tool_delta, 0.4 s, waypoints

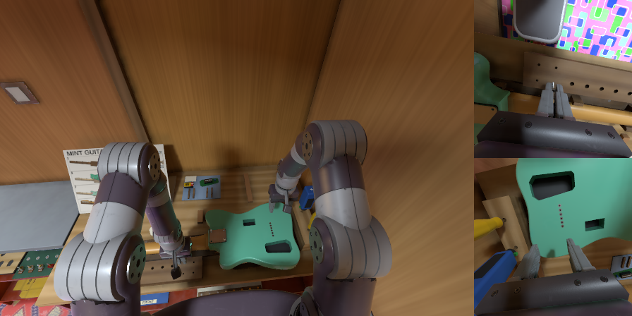R 164 684 431, 0 100 1, -99 0 -10, 54. L -198 773 272, 0 100 0, -100 0 -10, 8. Base. Camera 845, 0 70 72, 100 0 0

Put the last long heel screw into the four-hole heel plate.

R500500500 L486473440500500500492 B500500500
